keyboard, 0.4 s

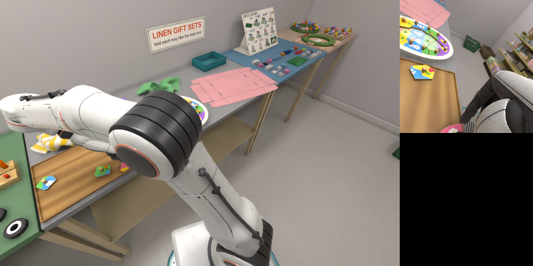R -281 519 370, 6 100 3, 98 -6 18, 6, tips 22 47 177, 22 86 178, 9 62 106, -14 57 94, -30 56 85. Base. Camera 583, 0 73 68, 100 0 0

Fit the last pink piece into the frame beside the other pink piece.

> a3 f5 s6
